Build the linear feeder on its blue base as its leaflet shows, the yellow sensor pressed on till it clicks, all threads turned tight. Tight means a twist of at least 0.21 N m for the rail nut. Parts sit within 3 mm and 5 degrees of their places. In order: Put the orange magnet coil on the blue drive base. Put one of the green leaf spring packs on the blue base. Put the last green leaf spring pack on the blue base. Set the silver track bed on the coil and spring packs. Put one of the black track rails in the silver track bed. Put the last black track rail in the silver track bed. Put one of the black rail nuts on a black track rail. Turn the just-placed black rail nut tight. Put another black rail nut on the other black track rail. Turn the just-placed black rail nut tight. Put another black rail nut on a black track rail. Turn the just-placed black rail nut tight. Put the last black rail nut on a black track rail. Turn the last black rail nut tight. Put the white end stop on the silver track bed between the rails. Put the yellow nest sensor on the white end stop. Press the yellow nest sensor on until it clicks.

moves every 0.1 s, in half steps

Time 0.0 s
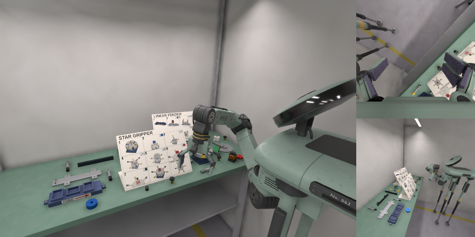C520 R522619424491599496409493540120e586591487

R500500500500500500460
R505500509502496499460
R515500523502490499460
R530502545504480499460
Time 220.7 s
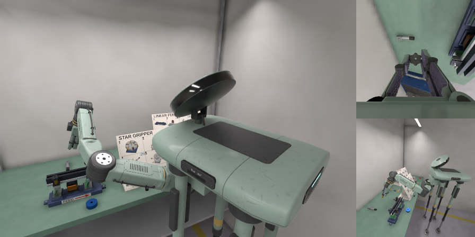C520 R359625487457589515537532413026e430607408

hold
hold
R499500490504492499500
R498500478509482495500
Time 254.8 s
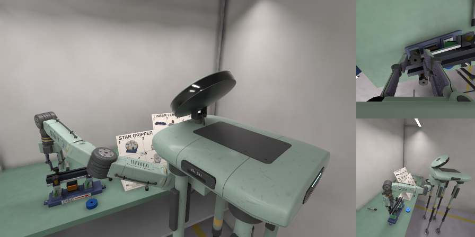C520 R354639451500600500599500516037e430604409

R500500500500428500500
R500500500500472500500
hold
hold
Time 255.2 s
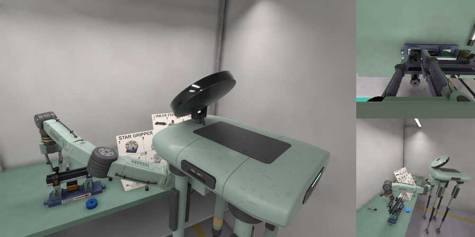C520 R354639451500600500588500547026e431603409

hold
hold
hold
R502500499500548500500e498498501
R502500499500594500500
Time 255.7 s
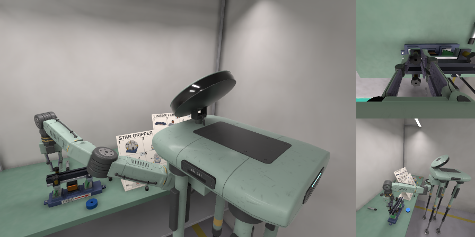C520 R354639451500600500593500536026e431603409

R502500499500616500500
R502500499500614500500e496508499
R502500499500616500500
R502500499500616500500
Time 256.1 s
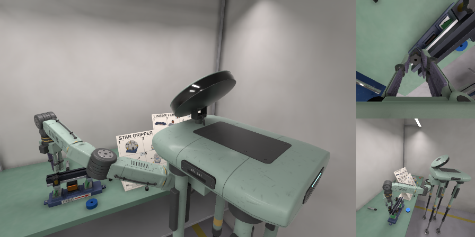C520 R354639451500600500589500454026e430605409

R502500499500614500500e498506499
R502500499500616500500
R502500499500618500500
R502500499500618500500e499504498
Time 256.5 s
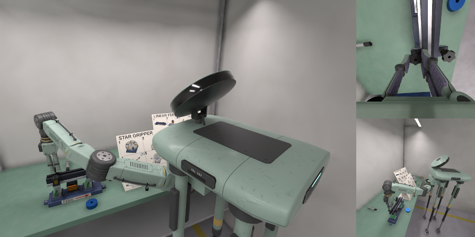C520 R354639451500600500526500404026e429607409

R502500499501616502500
R502500499501616502500
R502500499500618500500e498506501
R502500499500618500500
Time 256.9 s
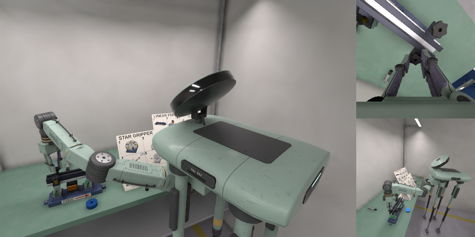C520 R354639451500600500445500416026e429608409

R502500499500614500500
R502498499498616501500e498502501
R502498499498616501500
R502498499500616500500
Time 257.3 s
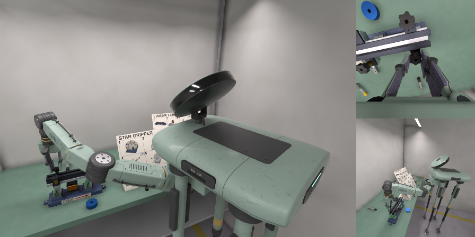C520 R354639451500600500401500484026e428610409

R502498499500616500500e500500500
R502498499501614502500
R502498499501598502500
R502498499500580500500
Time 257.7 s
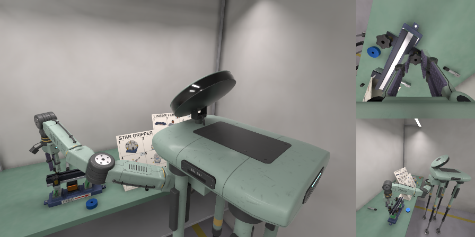C520 R354639451500600500419500558026e428610409

R502498499500574500500e500500500
R502498499500572500500
R502498499500570500500
R502498499500566500500
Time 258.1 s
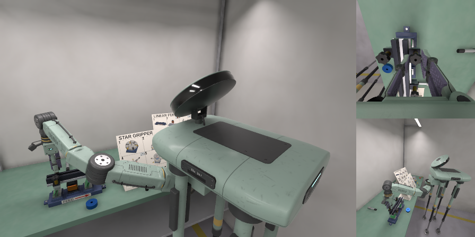C520 R354639451500600500458500591026e427611409

R502498499500544500500
R502498499500520500500
hold
hold
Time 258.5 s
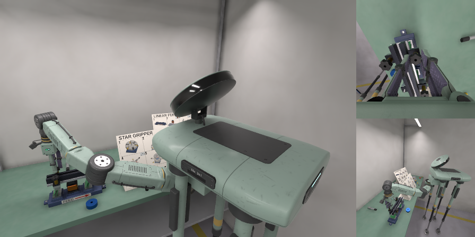C520 R354639451500600500476500597026e427612409

R502498499500502500512
hold
hold
hold
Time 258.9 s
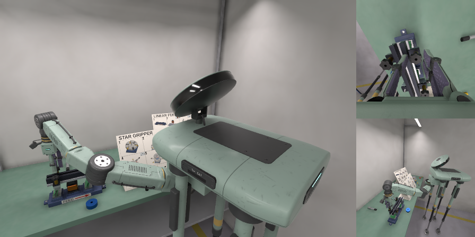C520 R355639451500600500476500597038e427612409

hold
hold
R501496502
R501488504501502502515
R502476514500504508500e509482495
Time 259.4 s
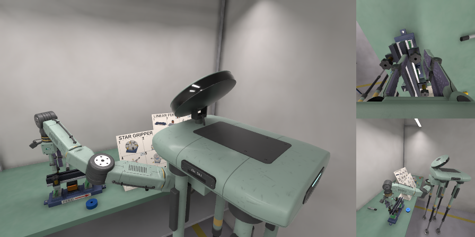C520 R355638452499600500477499597040e427611409

R505466525503506516500
R511462545505512530500
R516464562508520541500
R526474580506526542500
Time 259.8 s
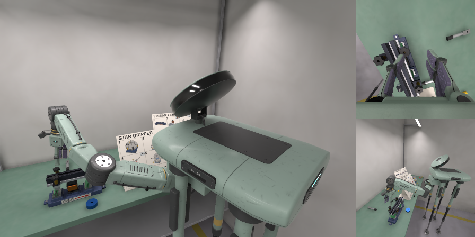C520 R357631461479598504487493599053e431608403

R531488589506530536500e510502472
R535502596504532526500e502502493
R534510592501530516500e491508513
R533514590501526510500e485512525
